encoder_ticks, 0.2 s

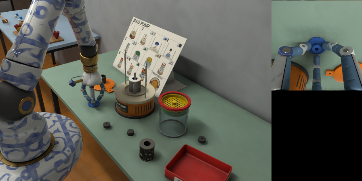R joints -32 35 12 117 -14 30 -14, 364 275 26, 0 0 -100, 37 93 0, 32, tips 0 -23 147, 20 12 147, -21 12 147. Torso joints 465. Base. Camera 85 -644 665, 40 75 -53, 88 -47 0
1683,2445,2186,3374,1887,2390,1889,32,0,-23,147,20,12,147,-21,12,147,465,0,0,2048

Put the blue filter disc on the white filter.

1679,2454,2181,3376,1883,2377,1893,23,0,-17,147,16,9,147,-17,9,147,465,0,0,2048
